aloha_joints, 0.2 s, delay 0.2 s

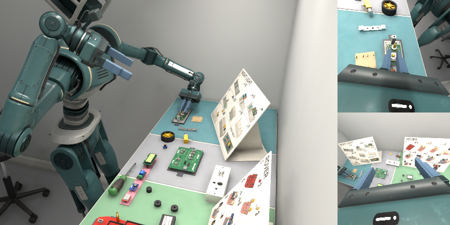R joints -22 75 89 133 -79 95 23, 307 -382 485, 83 13 -55, 17 -98 2, 110. L joints 55 48 -75 59 -55 89 -117, 436 268 41, -36 -70 -61, -89 46 -1, 15. Torso joints 482. Base. Camera 487 -1135 732, -8 89 -45, 100 9 -1
[0.964, 0.841, -1.312, 1.038, -0.957, 1.552, -2.049, 0.13, -0.390, 1.303, 1.550, 2.325, -1.374, 1.664, 0.396, 1.00, 0.482, 0.000, 0.000, 0.000]

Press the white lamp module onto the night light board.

[0.963, 0.835, -1.312, 1.026, -0.959, 1.552, -2.054, 0.27, -0.391, 1.303, 1.549, 2.325, -1.375, 1.663, 0.396, 1.00, 0.483, 0.000, 0.000, 0.000]
